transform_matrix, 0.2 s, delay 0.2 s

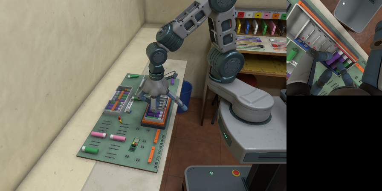R 437 -73 65, 0 0 -100, 23 97 0, 24, tips 0 -21 156, 126 0 136, 0 22 158, -20 0 125. Base. Camera 458 687 686, 4 -81 -59, -100 -2 -3
matrix: -0.973 0.233 0.002 0.437 0.233 0.973 0.000 -0.073 -0.002 0.001 -1.000 0.065; gripper: 0.024; thumb: 0.000 -0.021 0.156; index: 0.126 0.000 0.136; middle: 0.000 0.022 0.158; ring: -0.020 0.000 0.125
base: 0.000 0.000 0.000

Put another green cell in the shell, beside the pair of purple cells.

matrix: -0.968 0.250 0.002 0.438 0.250 0.968 0.000 -0.075 -0.002 0.001 -1.000 0.069; gripper: 0.021; thumb: 0.000 -0.020 0.157; middle: 0.000 0.020 0.158
